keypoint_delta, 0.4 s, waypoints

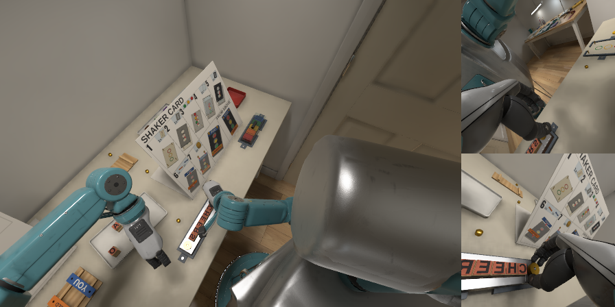R -28 684 250, 3 100 6, -44 -4 90, 24, tips 11 28 124, 24 66 125, 6 68 125. L -167 585 79, 0 100 -6, -69 4 73, 34, tips 15 -22 124, 24 -71 125, 6 -71 125. Base. Camera 1528, 4 84 54, 100 -4 0

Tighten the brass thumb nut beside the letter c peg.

R500500500504500491496500507t503494500i499506500m500502500 L500500500497500503503500497t500500500i500500500m500499500 B500500500
